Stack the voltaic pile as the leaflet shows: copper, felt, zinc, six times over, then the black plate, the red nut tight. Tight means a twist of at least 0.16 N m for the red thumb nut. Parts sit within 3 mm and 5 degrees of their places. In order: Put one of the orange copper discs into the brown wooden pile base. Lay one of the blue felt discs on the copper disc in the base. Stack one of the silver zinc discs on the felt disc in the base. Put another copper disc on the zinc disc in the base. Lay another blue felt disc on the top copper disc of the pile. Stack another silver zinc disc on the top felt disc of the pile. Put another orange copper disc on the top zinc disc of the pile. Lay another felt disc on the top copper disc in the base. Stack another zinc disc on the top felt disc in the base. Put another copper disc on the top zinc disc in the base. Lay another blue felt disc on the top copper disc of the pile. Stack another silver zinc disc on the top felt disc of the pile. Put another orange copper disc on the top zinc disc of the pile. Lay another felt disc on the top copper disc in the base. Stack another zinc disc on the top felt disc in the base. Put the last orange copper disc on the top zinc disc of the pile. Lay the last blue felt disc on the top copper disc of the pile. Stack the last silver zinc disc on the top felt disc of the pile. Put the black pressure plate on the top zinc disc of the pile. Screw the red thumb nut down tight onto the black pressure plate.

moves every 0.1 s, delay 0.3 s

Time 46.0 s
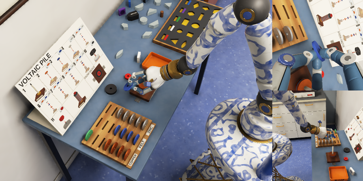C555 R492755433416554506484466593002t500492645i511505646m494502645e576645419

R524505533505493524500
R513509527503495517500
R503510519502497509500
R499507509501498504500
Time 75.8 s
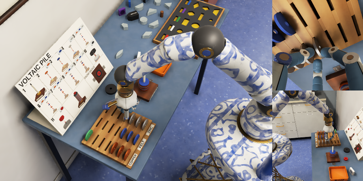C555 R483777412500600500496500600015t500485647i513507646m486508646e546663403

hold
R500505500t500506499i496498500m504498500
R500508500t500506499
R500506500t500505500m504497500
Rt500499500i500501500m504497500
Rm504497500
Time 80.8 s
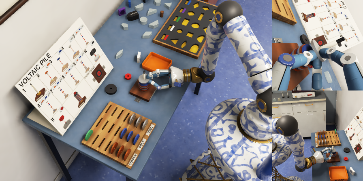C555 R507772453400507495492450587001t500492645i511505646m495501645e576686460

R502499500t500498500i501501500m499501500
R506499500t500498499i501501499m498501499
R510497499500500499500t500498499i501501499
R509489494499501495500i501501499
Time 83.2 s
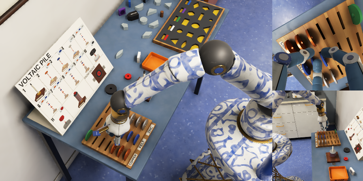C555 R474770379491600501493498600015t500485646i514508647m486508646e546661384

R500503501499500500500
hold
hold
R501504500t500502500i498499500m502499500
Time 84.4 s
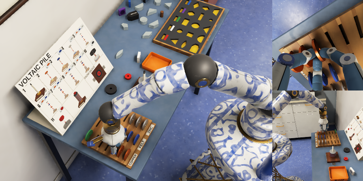C555 R473780375500600500496500600007t500489647i511506647m490505647e539670383

R500499500t500510493i484491491m516491491
R500494500t500514491i480489487m518490488
R500487501500500501500i481489488m516492490
R501477502501499505500m516491489
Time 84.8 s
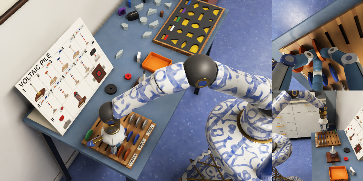C555 R473780375500600500496500600005t500492646i512507647m492505646e539670383

R502469506502497509500
R502465518504496514500
R501465533505495519500t500513493
R500471547505494521500
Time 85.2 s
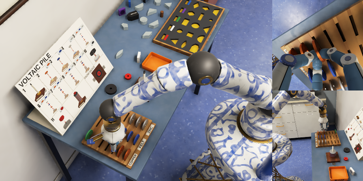C555 R472775376497600500495500600001t500493645i510507646m494503645e542666383

R501480557505493522500
R503489562505493522500
R506494562506494523500
R512497558506494523500
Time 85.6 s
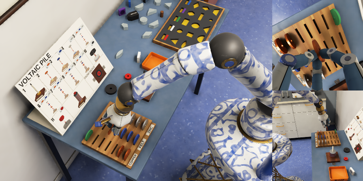C555 R472760389470595505489491599001t500493645i510506646m494502645e555651387

R519498553506493523500e521498549
R528498545505493524500e520501545
R537498536505493524500
R544498530505493524500
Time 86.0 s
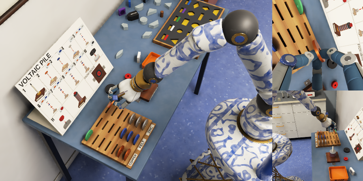C555 R473756416439579508484478596001t500493646i510507646m494502645e565646403

R548499526505493524500
R548500525505493523500
R543501526504493523500
R533503529504493522500
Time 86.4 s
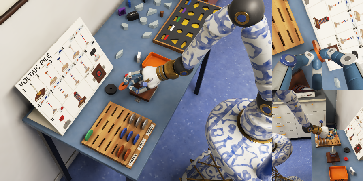C555 R488754433415552506485465592001t500493646i510507646m494502645e573647421

R522506530504494519500
R509509525503496513500
R499509517501498507500
R496505508500499503500
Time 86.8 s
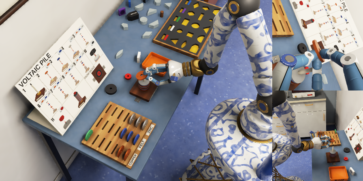C555 R506753445402520499489454588001t500493646i510507646m494502645e578660443

R498502503
hold
hold
R501500499503500501500
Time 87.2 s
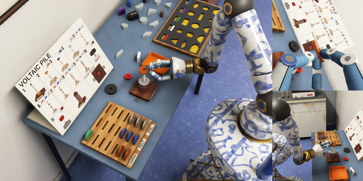C555 R507756453400508495492451587001t500493646i510507646m494502645e579670452

R501501499506500501500
R501505499
R500508499
R500512500e493511504
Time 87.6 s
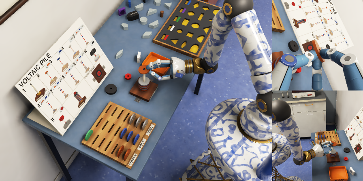C555 R507756453400507496493448585001t500493646i510507646m494502645e578671453

R500516500
R500519500
R500521500
R500519500
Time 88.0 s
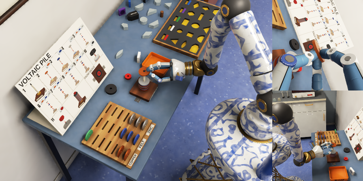C555 R507759452400507496493446584001t500493646i510507646m494502645e577674454

R500515500
R501509500
hold
R500500499501500499500
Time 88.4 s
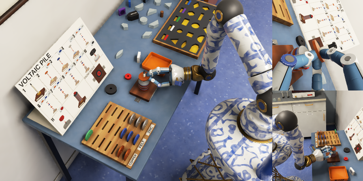C555 R507768453400506496493446584001t500493646i510507646m494502645e574683458

hold
R500499500500500500500
Rt500510494i487491491m513494492
R501500500t500503499i495497498m504498498
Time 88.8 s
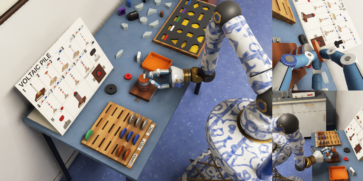C555 R507771452400507496493446584001t500493646i510507646m494502645e574685459

Rt500499500i501500500m499500500
R502500500t500499500i501501500m499501500
R503499500t500498499i501501499m499501499
R507499500t500498499i501501499m498501499
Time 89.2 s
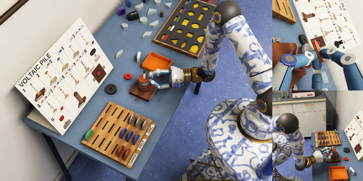C555 R507771452400507496492446584002t500493646i510507646m494502645e574685459

R510497499500500499500t500497500i502501500m497502500
R507490492498502493500i502501500
R500484485496505485500i501500500
R487486477495507480500t500499500i499499500
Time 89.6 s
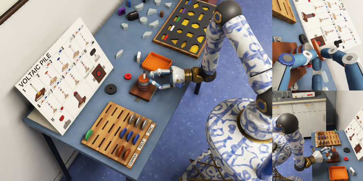C555 R509770452400507496493446584007t500490646i512508646m491503645e575685459

R475492474494507476500t500498500i499499500m499502501
R468496474493508474500t500497500m498502501
R467497474493508474500m498502501
R469498472494508475500
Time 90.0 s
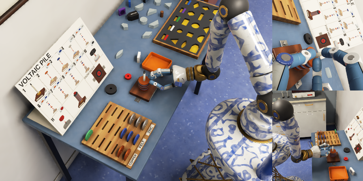C555 R509766447403526501488452587011t500488646i514509646m489505645e574669449

R471498469494509474500i501500500
R475498464493509474500
R479498459493508474500
R483499455493508474500
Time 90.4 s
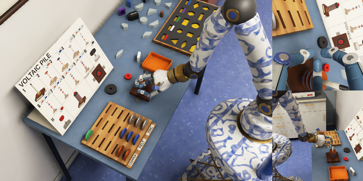C555 R495766435420560507483466592014t500485646i513508646m487507646e570651425

R485500451493508474500
R487503450494508474500e474512460
R487508453494508474500e469521472
R488516463495507475500e463530483
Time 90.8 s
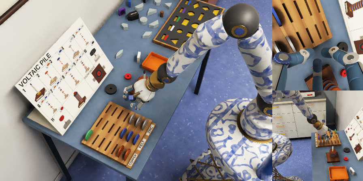C555 R487767417450586508485483597015t500485646i514508646m487507646e565646404

R489523471495506478500
R494523485497505486500
R499518495498502495500
R501509500
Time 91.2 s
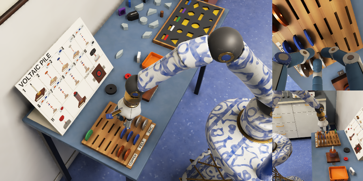C555 R482770396487599503492496600015t500485646i514508646m487507646e552655390

hold
hold
hold
R500504500t500504500i496498500m504498500
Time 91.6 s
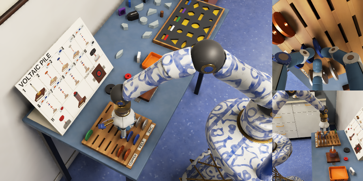C555 R481778392500600500496500600015t500485646i514508646m487507646e544663390

R500508500
R500506500i496498500m504498500
R501502500t500504500i498499500m504498500
Rt500499501i501500500m504498500
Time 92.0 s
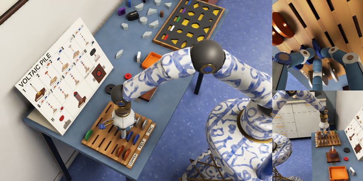C555 R481779392500600500496500600011t500487646i512507646m488506646e543664390

Rm505498500
Rt500498500m505497500
Rt500505498i493496497m505497497
Rt500510495i487493493m510495492
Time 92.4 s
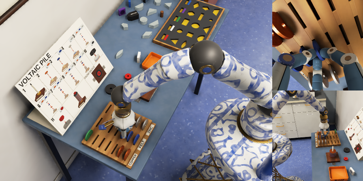C555 R481780392500600500496500600007t500489647i512507647m491504647e543664390

R500499500t500513494i483491490m514493489
R500494500
R500487501501500501500
R500477503502499505500
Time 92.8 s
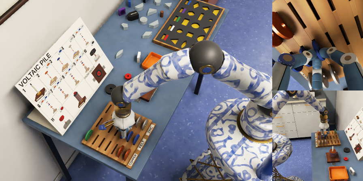C555 R481780392500600500496500600002t500491645i511506646m494502646e543664390

R500469507504497511500
R500465522506496518500
R499465537507495522500
R499471550508494524500
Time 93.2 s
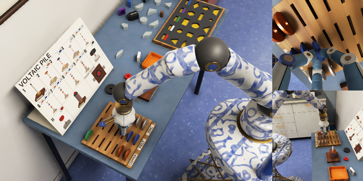C555 R481773393494600502495498600002t500492645i511506646m494502645e546660389

R500480558508494524500
R504488560508493524500
R509494557508493525500
R517497549508493525500e523501551
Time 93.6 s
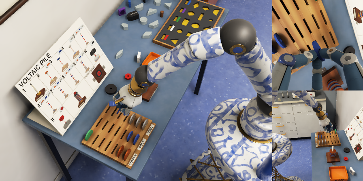C555 R479759411460591510490485598002t500492645i511506646m494502645e561647393

R525497538507492525500e521505547
R533498526506490525500e518509543
R538499519505490525500
R541500514504490525500
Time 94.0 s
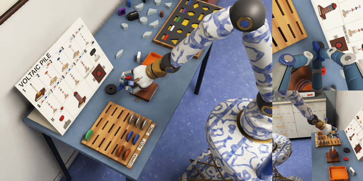C555 R483756435429569514488469594002t500492645i511506646m494502645e571645412

R541500514504490525500
R534503519504490525500
R524506523503491524500
R511509521502493517500
